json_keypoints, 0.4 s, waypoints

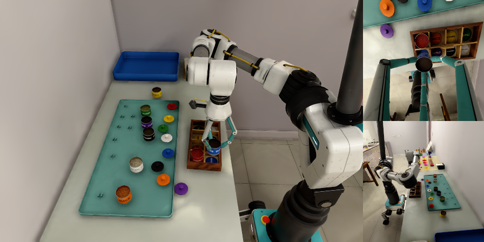R 381 -101 113, -1 -1 -100, -65 -76 1, 42, tips 0 -25 199, 24 15 199, -24 15 199. Base. Camera 482 488 753, 2 -74 -67, -100 -3 0
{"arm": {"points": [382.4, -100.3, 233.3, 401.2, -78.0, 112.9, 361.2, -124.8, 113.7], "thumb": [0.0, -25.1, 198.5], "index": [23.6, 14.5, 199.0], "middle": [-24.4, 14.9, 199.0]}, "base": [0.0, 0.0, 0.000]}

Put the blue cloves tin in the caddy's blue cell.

{"arm": {"points": [383.1, -98.9, 183.9, 396.9, -83.0, 63.4, 366.8, -118.9, 64.3], "thumb": [0.0, -6.9, 193.9], "index": [-1.0, -0.4, 189.8], "middle": [-0.3, 0.2, 190.5]}, "base": [0.0, -0.1, 0.000]}
